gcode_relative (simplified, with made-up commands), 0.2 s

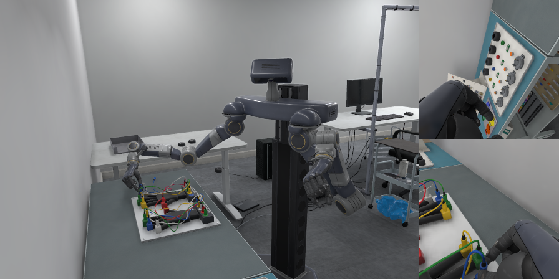R 552 -419 840, -18 52 -83, 94 34 1, 0, tips 14 35 125, 16 57 127, 7 44 64, -10 42 57, -22 42 52. L 321 447 995, 20 61 -77, -95 31 0, 11, tips 15 -28 124, 15 -66 126, 6 -43 74, -10 -40 66, -22 -39 60. Base. Camera 1158 919 1451, -61 -76 -25, -77 63 -4

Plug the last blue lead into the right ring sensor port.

T1 G91 G1 X0.1 Y-0.3 Z-4.7 A0.0 B0.0 C0.0 S0.0
T1 M100 (thumb) 1.0 1.0 0.0
T1 M100 (index) 0.7 -2.1 -1.0
T1 M100 (ring) 0.1 1.0 -1.0
T2 G91 G1 X0.0 Y0.0 Z0.0 A0.0 B0.0 C0.0 S11.3
